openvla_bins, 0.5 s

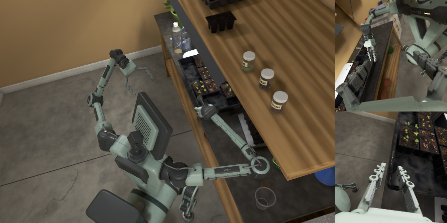R 197 -18 1515, -9 -11 99, 96 -26 5, 35. L -128 -135 1396, 64 77 -3, -77 64 -6, 116. Camera 1301, -12 -62 -77

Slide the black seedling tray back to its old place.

128 129 129 128 128 128 0 128 128 128 128 128 128 255
